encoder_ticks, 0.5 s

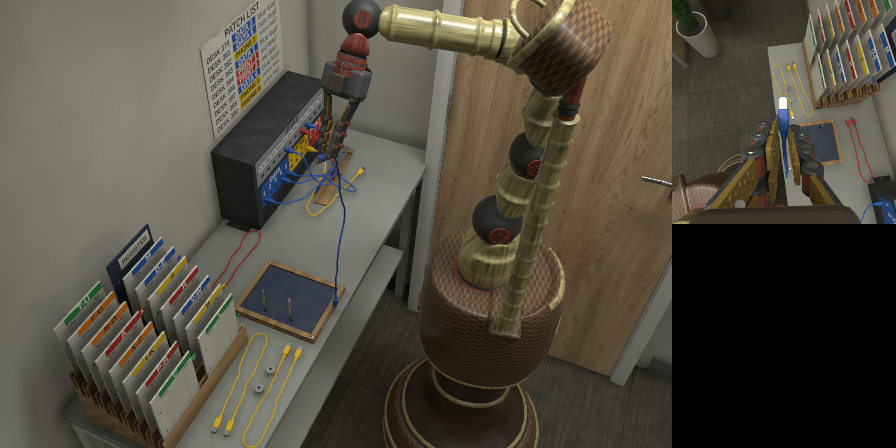R joints -8 -13 3 92 25 84 -63, 433 179 1397, 16 45 -88, 95 -31 1, 10. Torso joints 167. Camera 165 1292 2308, 16 -69 -71, -98 -22 0
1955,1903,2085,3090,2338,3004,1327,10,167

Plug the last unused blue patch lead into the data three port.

1955,1903,2085,3090,2338,3004,1327,0,167
